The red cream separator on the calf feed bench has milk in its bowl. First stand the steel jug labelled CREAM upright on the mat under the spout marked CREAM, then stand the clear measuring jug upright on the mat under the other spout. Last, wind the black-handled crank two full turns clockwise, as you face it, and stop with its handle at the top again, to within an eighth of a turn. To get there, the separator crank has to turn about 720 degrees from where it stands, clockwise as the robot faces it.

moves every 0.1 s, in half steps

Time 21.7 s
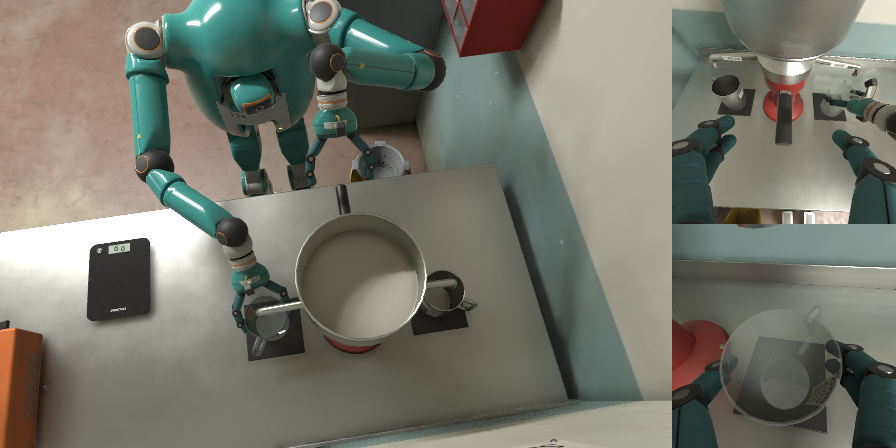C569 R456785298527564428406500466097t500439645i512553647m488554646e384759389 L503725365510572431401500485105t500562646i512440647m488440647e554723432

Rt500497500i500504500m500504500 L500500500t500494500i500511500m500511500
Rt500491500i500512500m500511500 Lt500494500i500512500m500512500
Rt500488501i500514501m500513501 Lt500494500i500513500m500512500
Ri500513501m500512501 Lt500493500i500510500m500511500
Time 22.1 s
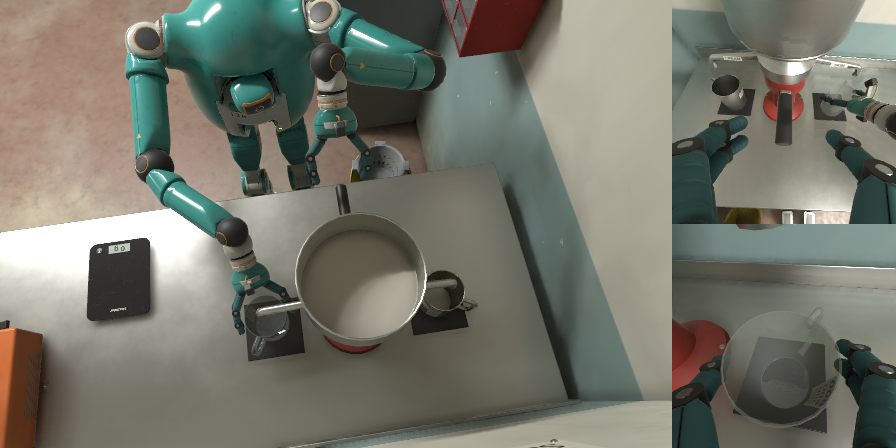C569 R456785298527564428406500466121t500429646i512567647m488567647e384759389 L503725365510572431401500485083t500554646i512454647m488454647e554723432

Rt500494500i500510500m500510500 Lt500492500i500505500m500505500
Ri500505499 Lt500491500i500503500m500503500
Lt500491500
Lt500496500i500507500m500507500
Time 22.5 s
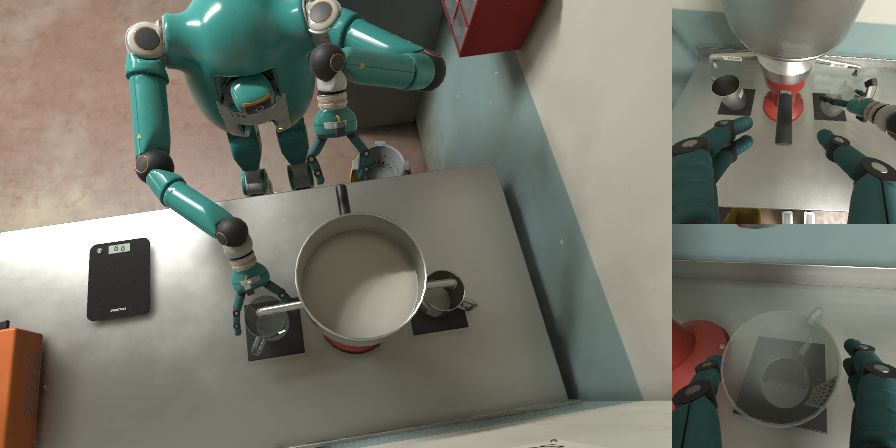C569 R456785298527564428406500466126t500425646i512573647m488575647e384759389 L503725365510572431401500485069t500544646i512458647m488458647e554723432

Lt500501500i500501500m500501500
R500498502 Lt500497500i500502500m500502500
R496480511 Lt500498500i500498500m500498500
R490458522
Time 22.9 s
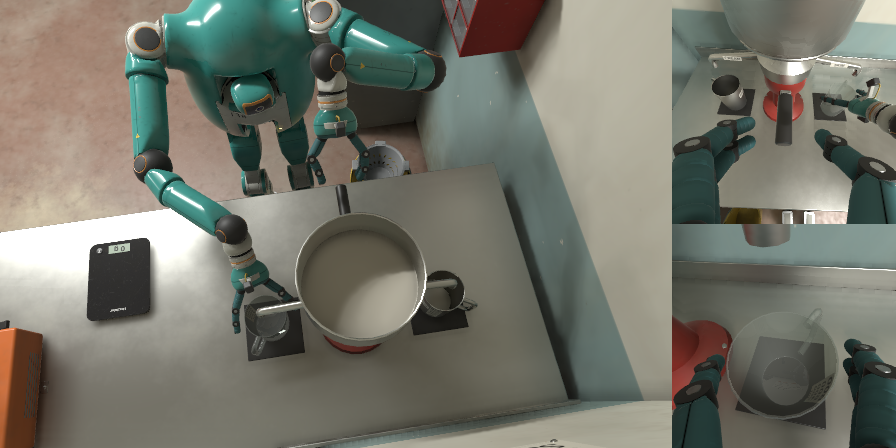C569 R455782300527564428406500466126t500425646i512573647m488575647e383759388 L503725365510572431401500485065t500543646i512460647m488460647e554723432

R484434534
R478420545
R464418554
R449430561
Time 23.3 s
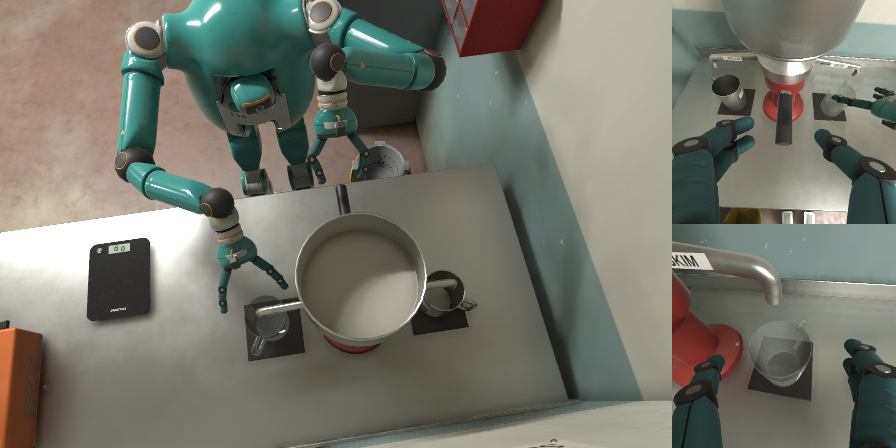C569 R449766310527563427406500466126t500425646i512574647m488575647e374754387 L503725365510572431401500485066t500543646i512460647m488459647e554723432

R431448563
R421460563e417502512
R418468559e420504518
R423474556e425500521
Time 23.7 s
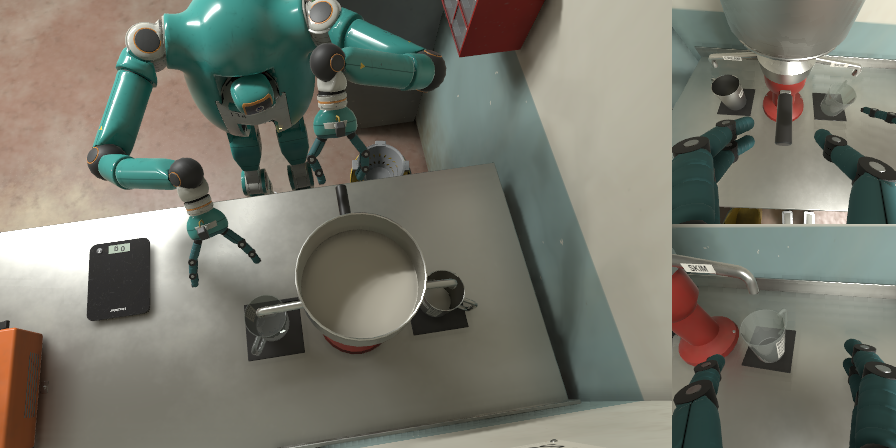C569 R433757323527563427406500466126t500425646i512574647m488575647e357754389 L503725365510572431401500485066t500543646i512460647m488459647e554723432

R434478548e435496521
R445484540e447496519
R457486531e460496514
R470490522e472498512
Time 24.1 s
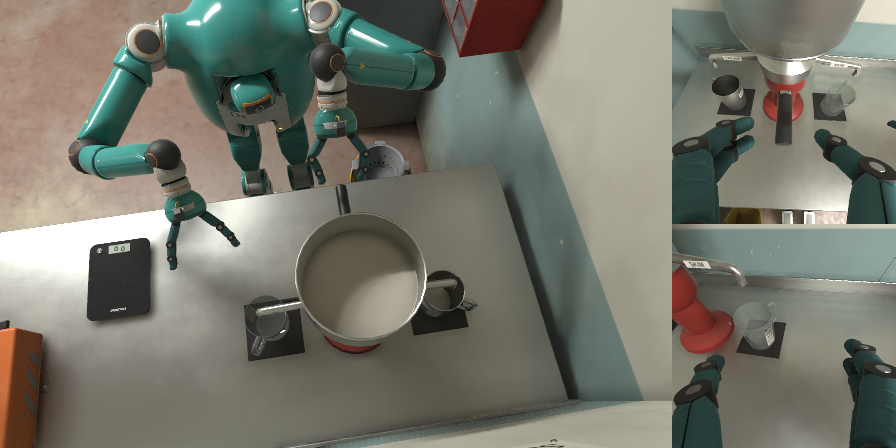C569 R422754331527564428406500466126t500425646i512574647m488575647e345753394 L503725365510572431401500485066t500543646i512460647m488459647e554723432

R484494511
hold
R498502500
hold
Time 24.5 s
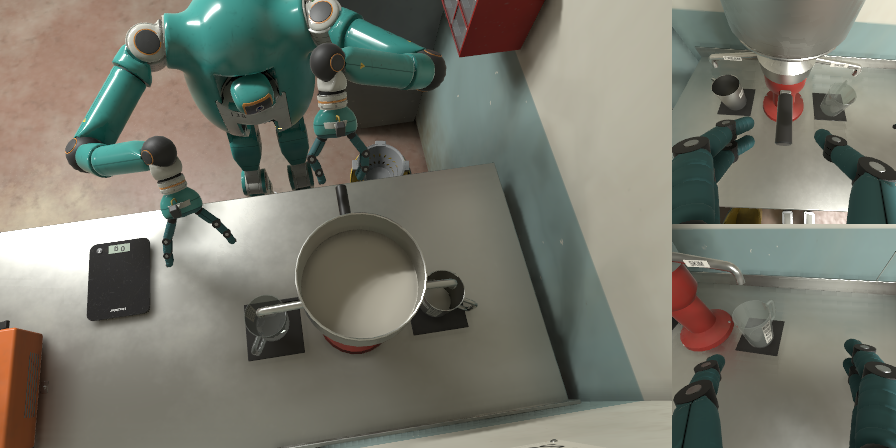C569 R421753332527564428406500466126t500425646i512574647m488575647e343753394 L503725365510572431401500485066t500543646i512460647m488459647e554723432

hold
hold
hold
R502502500
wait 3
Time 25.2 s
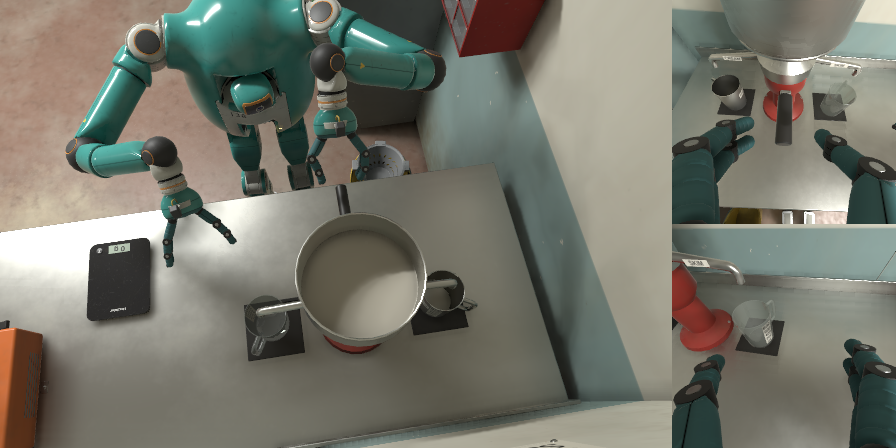C569 R421753332527564428406500466126t500425646i512574647m488575647e343753394 L503725365510572431401500485066t500543646i512460647m488459647e554723432

L502516487502500500500t500495500i500505500m500505500
L503536475506500501500
R500502498 L505556462509500502500t500495500i500505500m500505500
L504562456509500502500t500495500i500505500m500505500
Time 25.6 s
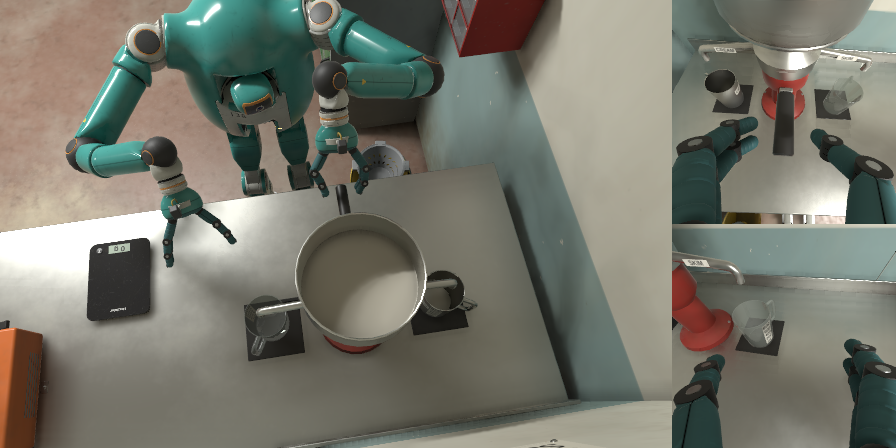C569 R421754332527564428406500466126t500425646i512574647m488575647e343753394 L503734359510575434401500485056t500538646i512464647m488464647e553726431

L504560460508500500500t500495500i500505500m500505500
L504550467506500501500t500495500i500505500m500505500
L503538475506500501500t500494500i500505500m500505500
L502528481t500494500i500505500m500505500
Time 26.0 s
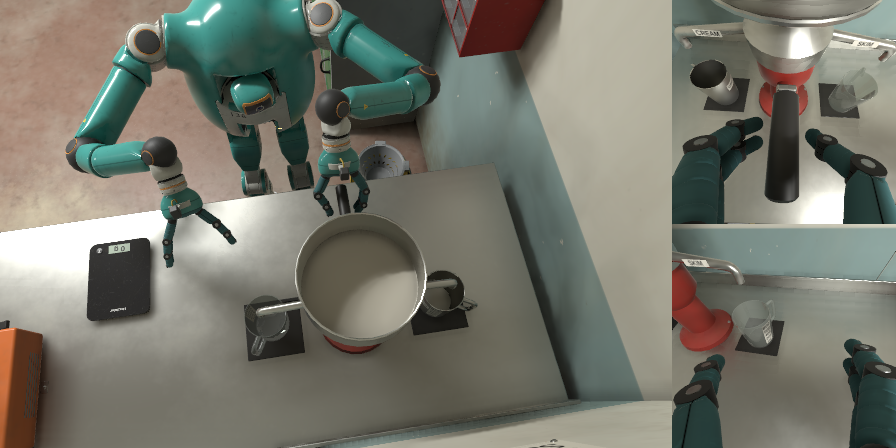C569 R421754332527564428406500466126t500425646i512574647m488575647e343753394 L504744352509578439401500485044t500531646i512470647m488470647e552732428

L500516490t500494500i500505500m500505500
Lt500494500i500505500m500505500
Lt500494500i500505500m500505500
Lt500494500i500505500m500505500
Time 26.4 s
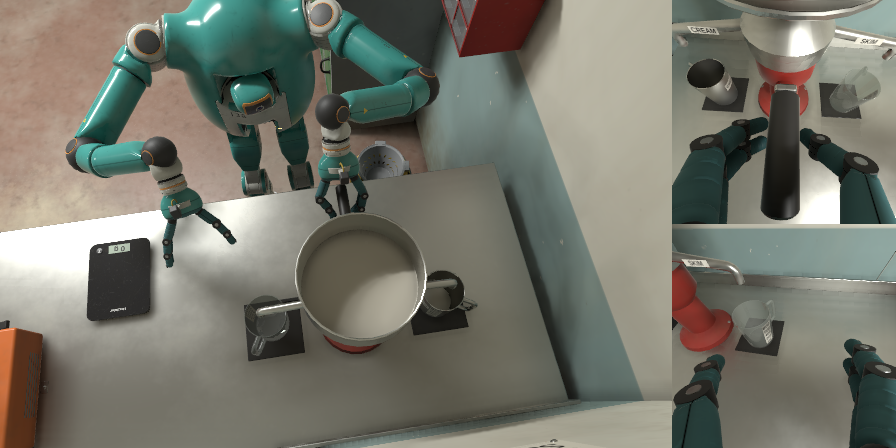C569 R421754332527564428406500466126t500425646i512574647m488575647e343753394 L504745351509578438401500485031t500524646i512476647m488476647e551733428

Lt500494500i500505500m500505500
Lt500494500i500505500m500505500
Lt500494500i500505500m500505500
Lt500494500i500505500m500505500
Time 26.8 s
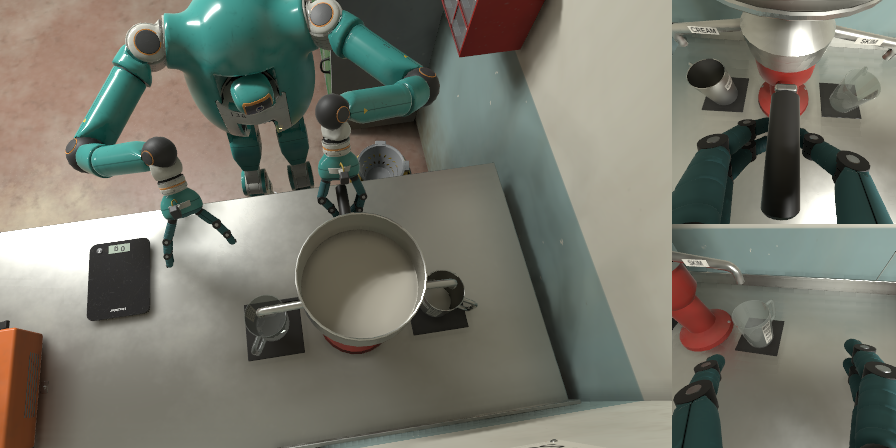C569 R421754332527564428406500466126t500425646i512574647m488575647e343753394 L504745351509578438401500485018t500517646i512481647m488481647e551733428

Lt500494500i500505500m500505500
Lt500494500i500505500m500505500
Lt500494500i500505500m500505500
Lt500494500i500505500m500505500
